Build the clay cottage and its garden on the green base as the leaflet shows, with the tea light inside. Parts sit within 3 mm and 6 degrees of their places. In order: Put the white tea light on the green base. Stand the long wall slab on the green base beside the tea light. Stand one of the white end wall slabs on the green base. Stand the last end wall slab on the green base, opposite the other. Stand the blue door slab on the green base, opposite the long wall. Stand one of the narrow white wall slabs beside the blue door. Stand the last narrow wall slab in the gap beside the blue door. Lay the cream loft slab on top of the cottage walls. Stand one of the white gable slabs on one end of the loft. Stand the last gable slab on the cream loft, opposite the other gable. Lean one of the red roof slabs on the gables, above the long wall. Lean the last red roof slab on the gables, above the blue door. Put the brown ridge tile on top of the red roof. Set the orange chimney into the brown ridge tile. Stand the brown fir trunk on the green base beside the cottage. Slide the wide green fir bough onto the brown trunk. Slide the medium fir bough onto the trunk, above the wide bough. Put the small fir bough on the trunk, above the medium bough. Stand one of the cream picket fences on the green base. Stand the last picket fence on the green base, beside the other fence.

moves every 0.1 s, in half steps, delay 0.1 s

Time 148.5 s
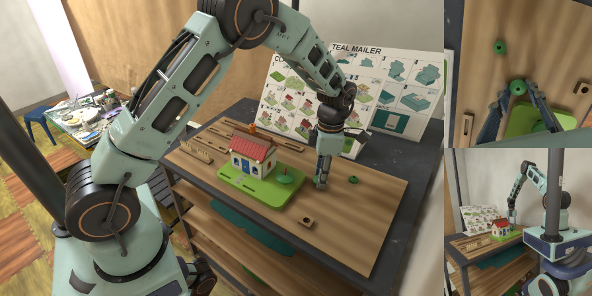C538 R558637385499600500479500402041e501514348

R470422498
R449416497
R432424496
R421434494
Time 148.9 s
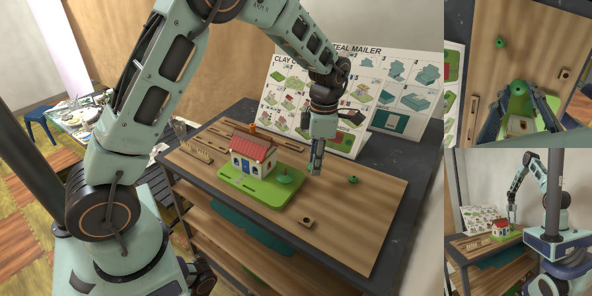C538 R548622384500600500479500402041e488502344

R417450495
R419464496
R443496497
R470524498
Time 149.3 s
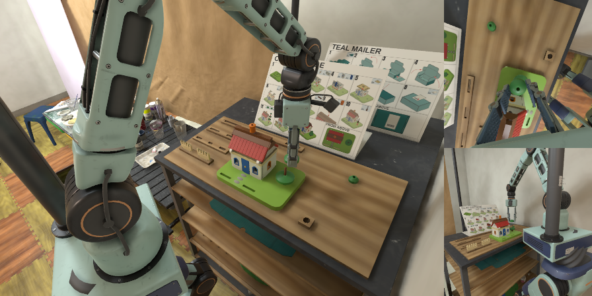C538 R532615383500600500479500402041e476494340

R489524499
R496508501
hold
R500500500
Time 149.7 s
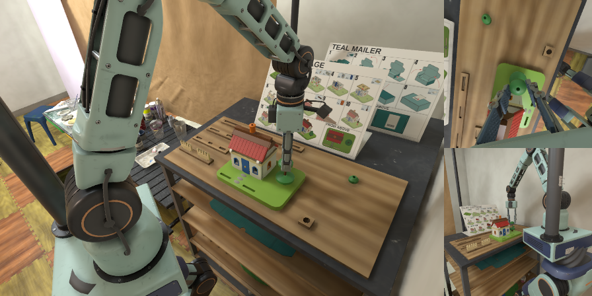C538 R531618383499600500479500402041e477494340

hold
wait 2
R500502500502498499500
R501504502
R500506500
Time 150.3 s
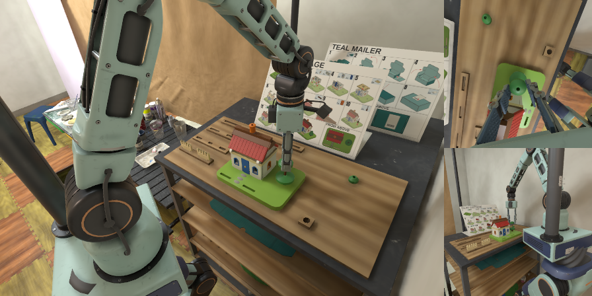C538 R531618383500600500480500402041e476494340

R500510500
R502510499
R501512502
R500522500
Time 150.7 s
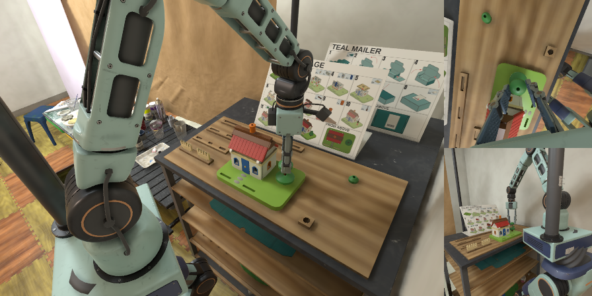C538 R531620383500600500480500402041e478495341

R500532500
R500532500
R500526500e514510502
R500514500e509506498
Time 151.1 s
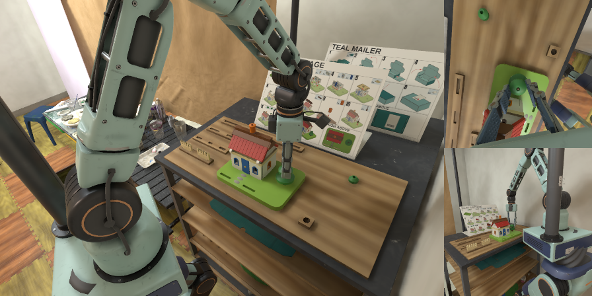C538 R531626383500600500480500402041e481497343

R499504498e502500499
Re500498500
hold
R500502500499500498512
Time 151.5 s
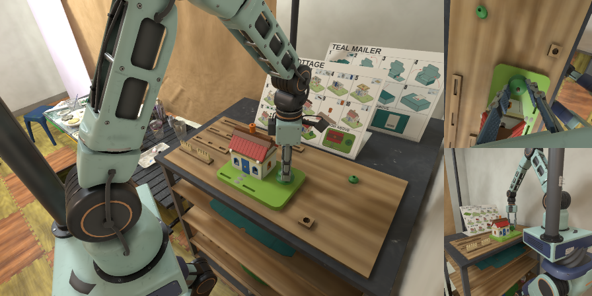C538 R531627383500600501480501402041e481497342

hold
hold
hold
R501494502
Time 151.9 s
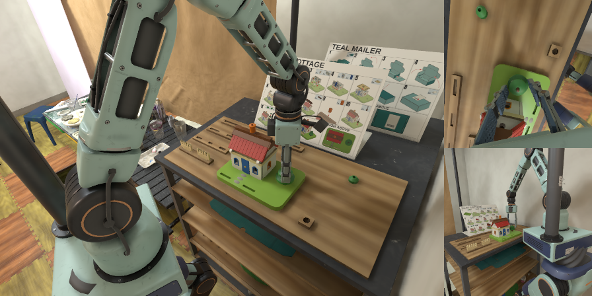C538 R531628383501600500480500402053e481497343

R503474500
R507452499
R530452499
R557466500501500502491
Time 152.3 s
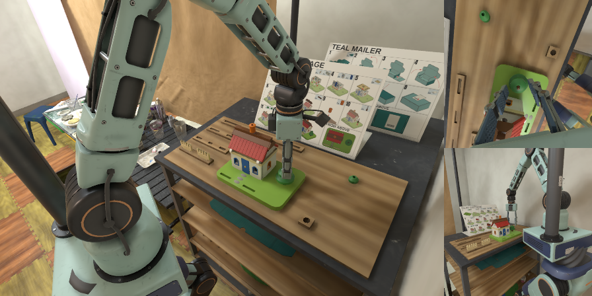C538 R532621383501600500480500402053e479495341

R581492499
R595508500
R599520502
R597522502
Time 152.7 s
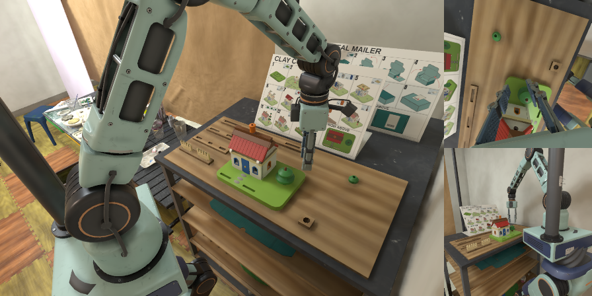C538 R550619383499600501480500402044e491503343

R600522499
R598524501500500500500
R595530500
R585538501
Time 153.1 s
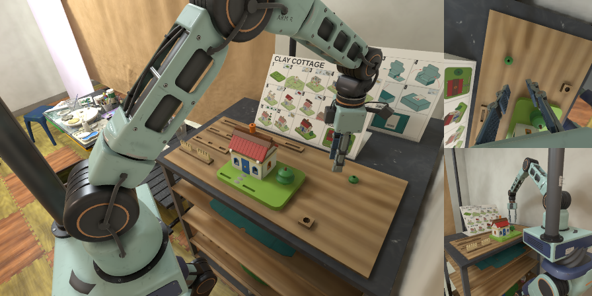C538 R572625384498600500480500402044e505518346

R562546501
R536550500
R514532499
hold
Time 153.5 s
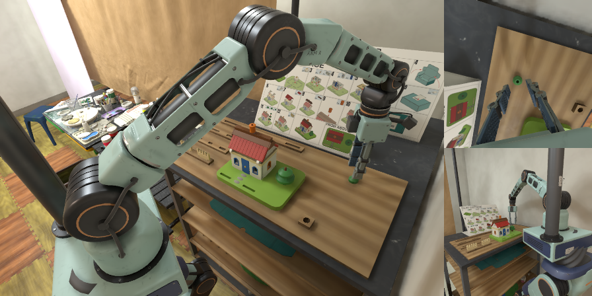C538 R583634384498600500480500402044e513529348

hold
R498500501
hold
hold
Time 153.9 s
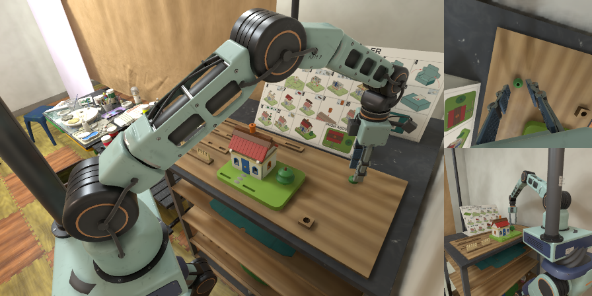C538 R583635384499600501480500402044e512529348

hold
R500522500
R500540500
R500536500
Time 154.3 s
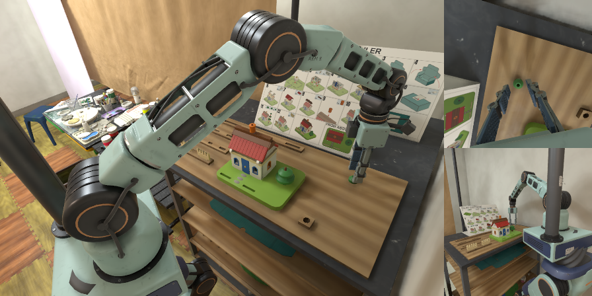C538 R583639384499600501480500402044e513531348

R500516500
R500506500
R500504500
hold
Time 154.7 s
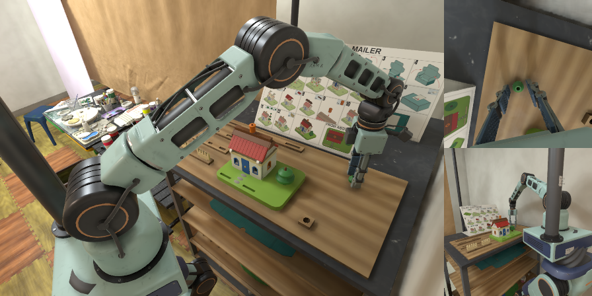C538 R583641384499600501480500402044e514532348

R500500500500500500460
R500500500500500500460
R500500500500500500460
R500500500500500500468
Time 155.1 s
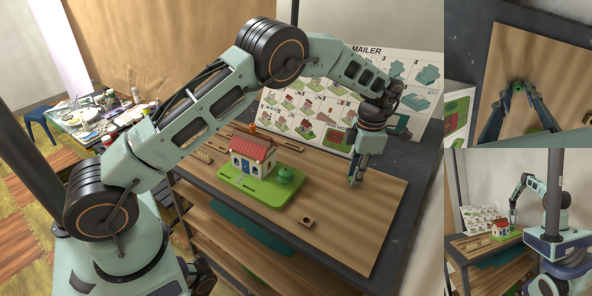C538 R583641384499600501480500402027e514532348

hold
hold
R496484501
R490458500
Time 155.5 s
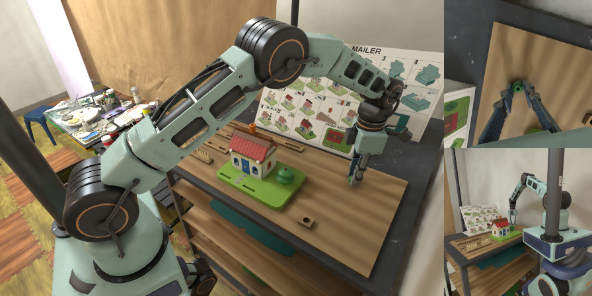C538 R583640384499600501480500402026e513531348

R474438500
R453430499e459434484
R432434501e448424483
R418444500e441426484
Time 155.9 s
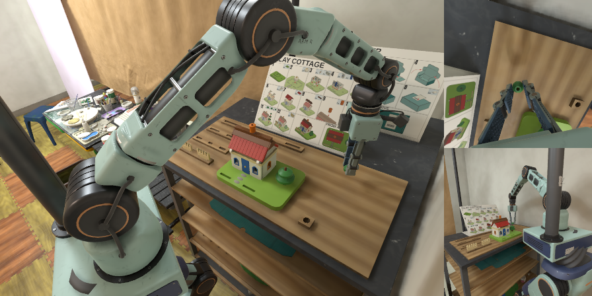C538 R571625384500600501480501402026e505517345

R408456500
R405464500
R405468500
R403470498
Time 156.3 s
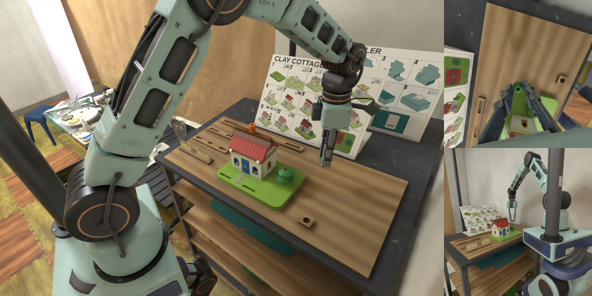C538 R553618383500600501480501402026e490502342

R405474500
R405482500
R423500500
R452524500
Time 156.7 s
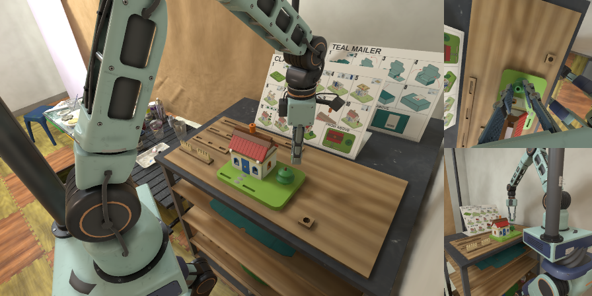C538 R532615383500600501480501402026e476494339

R478530502
R493516501
hold
hold
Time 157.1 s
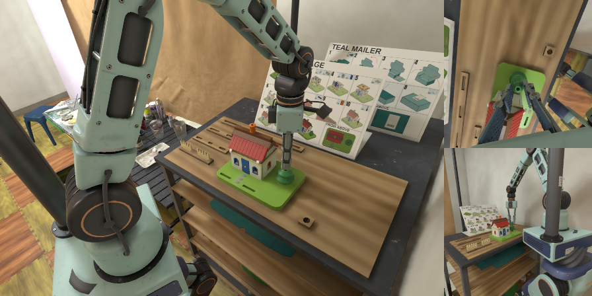C538 R531618383499600500480500402026e477494340

hold
hold
R500502500499502498500
R500504500
R500508500
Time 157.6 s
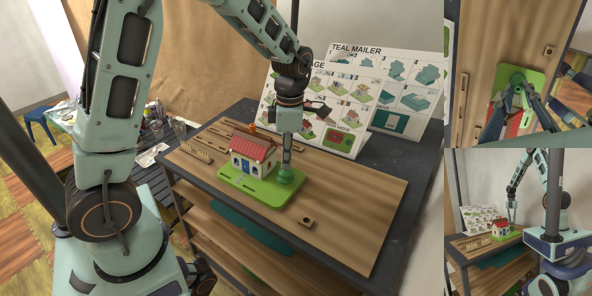C538 R531618383500600500479500402026e477494340

R500510500
R500510500
R500510500
R502510499
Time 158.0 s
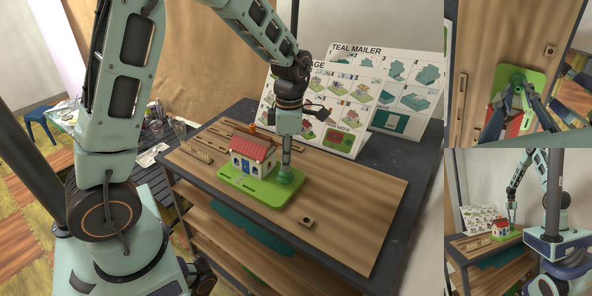C538 R531621383500600500479500402026e478495341

R500512500
R500512500
R500510500
hold
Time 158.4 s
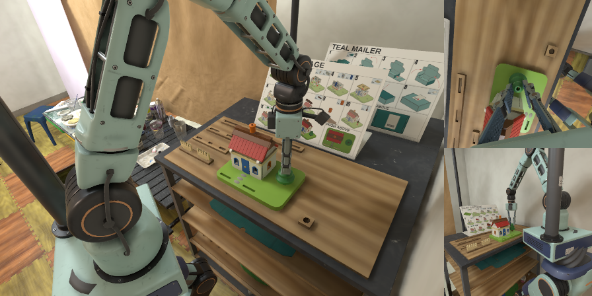C538 R531623383500600500479500402026e479496342

R500502500
hold
hold
R500502500500500500513
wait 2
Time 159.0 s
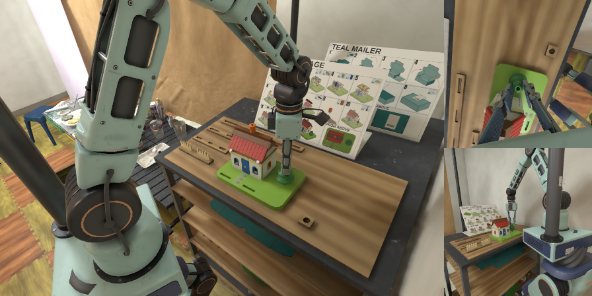C538 R531623383500600500479500402033e479496342

hold
R500482500
R500452500
R500422500
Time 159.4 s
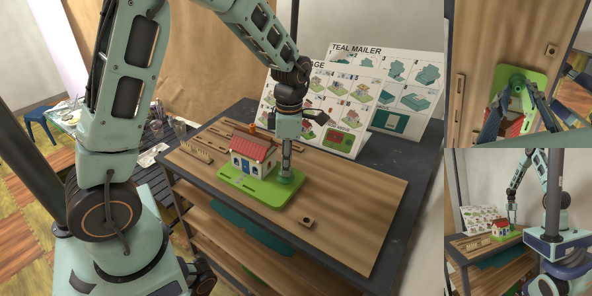C538 R531619383500600500479500402040e477494340

R498406501
R491404508500504500483
R477414519500506500500
R458434531498508501500
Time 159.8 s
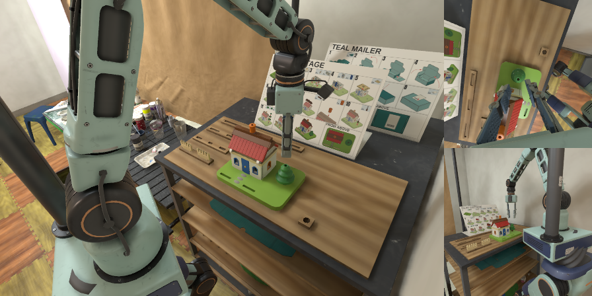C538 R529601384501600500477501403034e467489335

R438454545498510501500
R425476553500512500500
R417494559500514500500
R412504563500514503500
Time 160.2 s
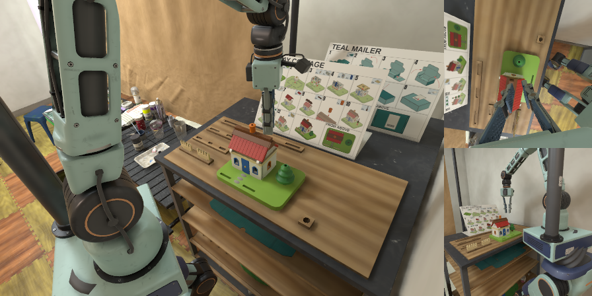C538 R515592394501600500469500405023e459487335

R411512564500514503500
R411518562501514502500
R411518562501514502500
R412518563501516502500
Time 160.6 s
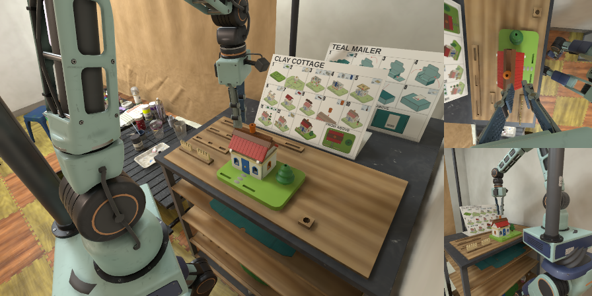C538 R493595409500600499458499409023e456488339

R414518562501516502500
R411518564501514502500
R411520564500514500500
R414524562500516500500
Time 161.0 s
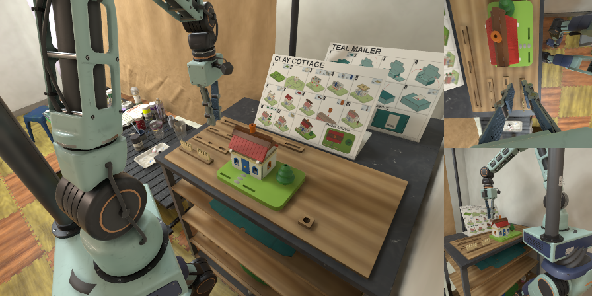C538 R473599423500600499448499415023e455490347

R414530559503514500500
R417540557503514500500
R423552554501514502500
R437566546501512502500e501532558
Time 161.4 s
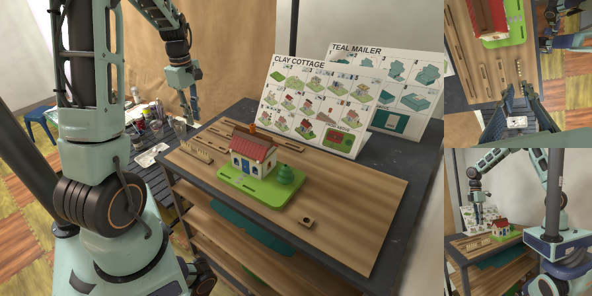C538 R455608435500600499439499421023e453495360

R452576533501510502500
R469580522503508500500
R484578513503506500500
R497554503
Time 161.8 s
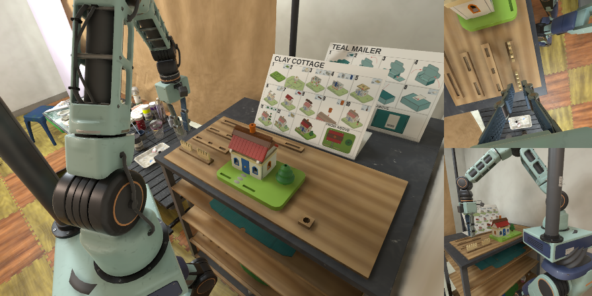C538 R448625441500600499433499425023e453502372

R502522499
hold
R502500499
hold
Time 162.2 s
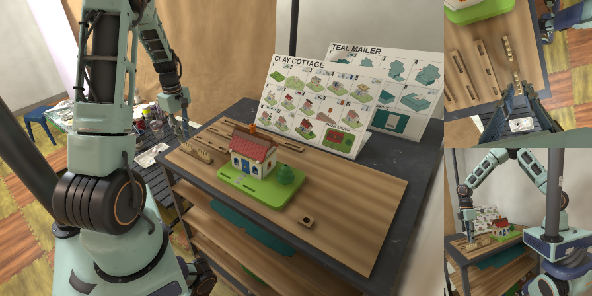C538 R448628441500600500433500425023e453503373

hold
hold
R500516500500502500500
R500532500
R500540497
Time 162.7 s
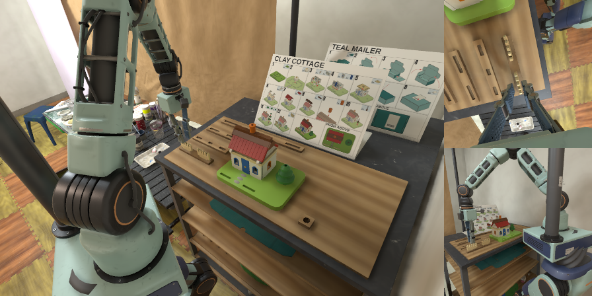C538 R448632440500600499433500426023e453505374

R502534499
R500526500
R498514501
R500506500
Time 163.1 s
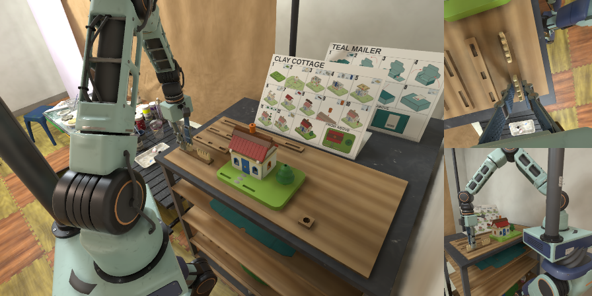C538 R448637440500600500433500426023e454507377

hold
hold
R500500500500500500478
hold
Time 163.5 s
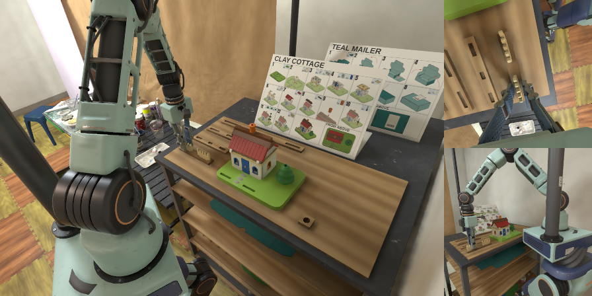C538 R448638440500600500433500426021e454507377

hold
hold
hold
hold
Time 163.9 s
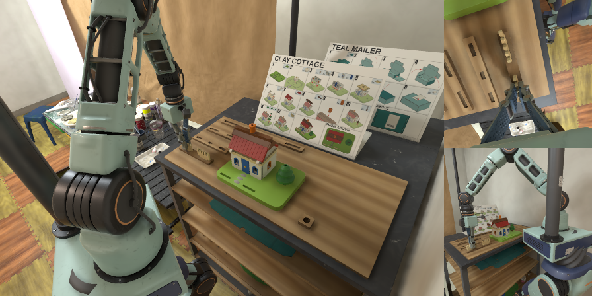C538 R448638440500600500433500426006e454507377

R500496500
R502476499
R503456495
R513444482
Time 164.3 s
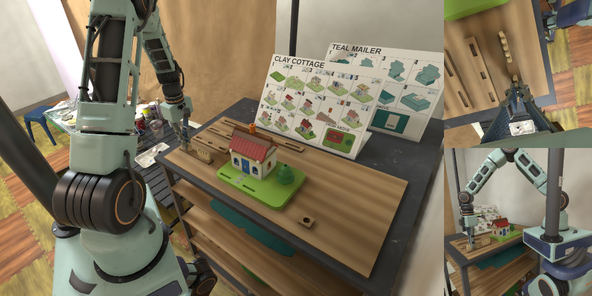C538 R448634440500600500433500426006e453504374

R528442465
R543450448
R555466435
R562478427
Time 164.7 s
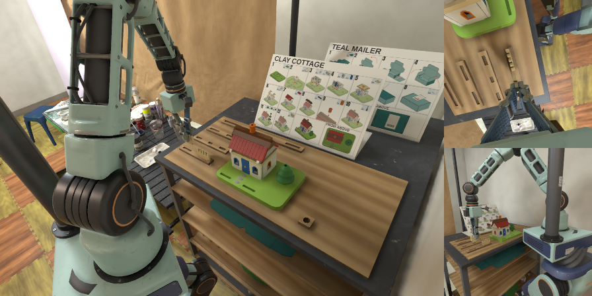C538 R457622429500600500433500426006e455496361

R563486426
R562492427
R562496424
R561500425
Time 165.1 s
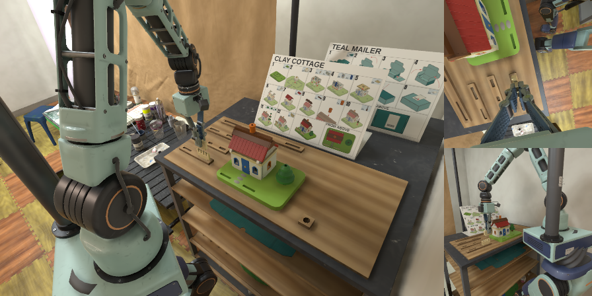C538 R469620415500600500433500426006e456491350

R562506427
R556522432e520496477
R546538445
R529550466
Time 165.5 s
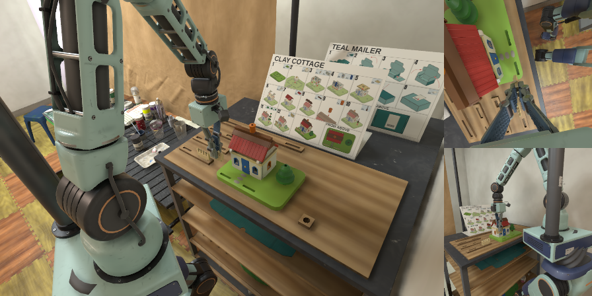C538 R483625399499600500433500426006e460490344

R515550483
R505532493
hold
hold
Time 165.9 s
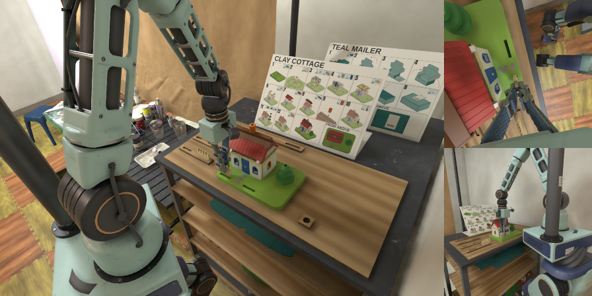C538 R485632396500600500433500426006e464492348

hold
hold
R500502500500498500500
R501504502
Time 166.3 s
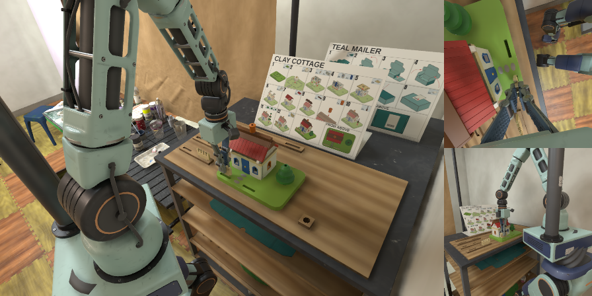C538 R485632396500600500433500426006e464492348

R501506502
R500508500
R500510500
R500512500
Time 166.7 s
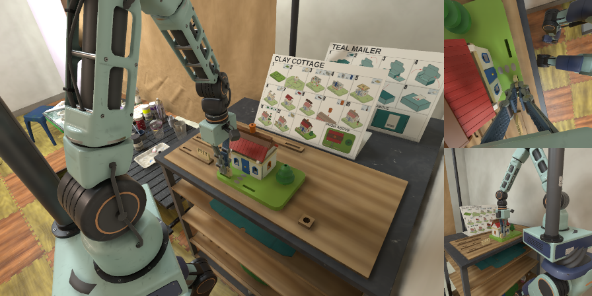C538 R485633397500600500433500425006e465493349

R500512500
R499512498
R500512500
R500510500
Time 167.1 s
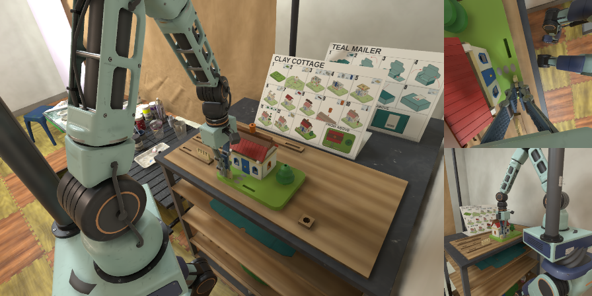C538 R485636396500600500433500425006e466494351

R500506500
hold
hold
R500502500498500501512
hold
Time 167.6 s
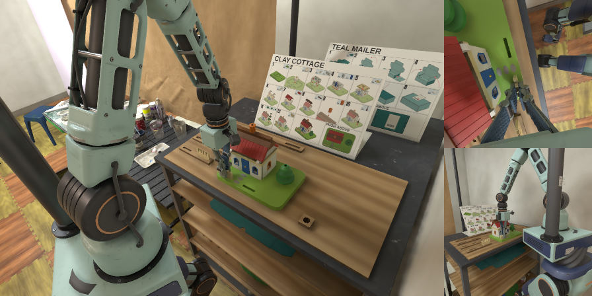C538 R485637396500600500433500425006e466494351

hold
hold
R500482500
R500454500
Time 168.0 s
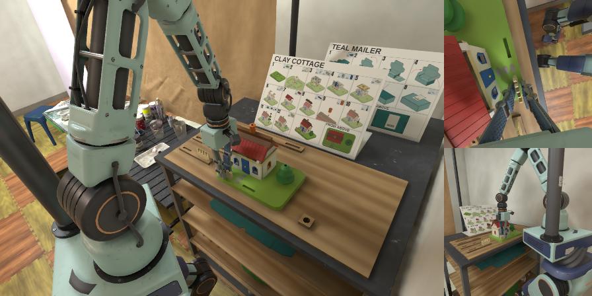C538 R485636396499600499433499425018e466494351

R497428505
R490414513
R478422530500500500504
R463444553
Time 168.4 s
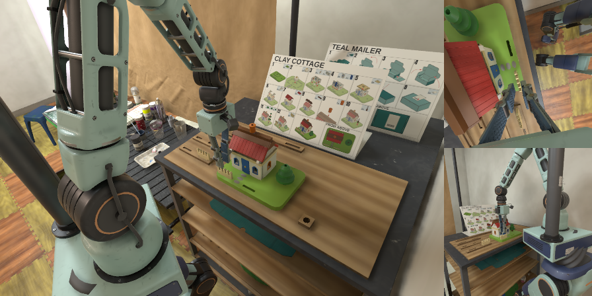C538 R484620398500600500433500426018e457488341

R449470574
R441492586
R443516582
R449536574
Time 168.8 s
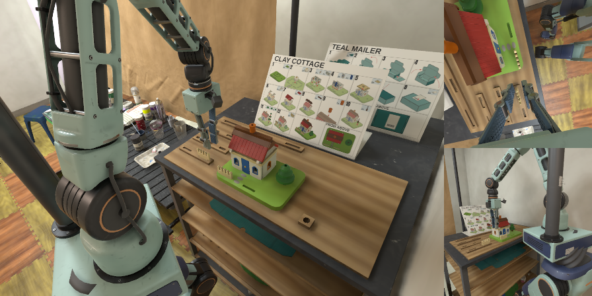C538 R471616416500600499433499425022e457491350

R460552555
R477562532
R492550512
R498524504503500500500
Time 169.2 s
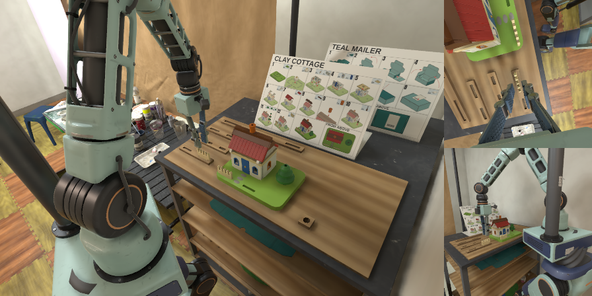C538 R465628425500600499433499425022e459497362

hold
hold
hold
hold
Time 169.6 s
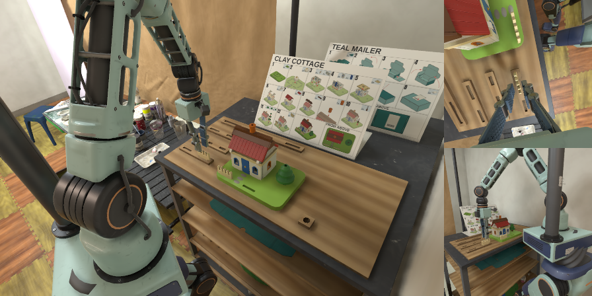C538 R465628425500600500433500425022e459497362

R502516499
R503532497
R503540500
R500536500
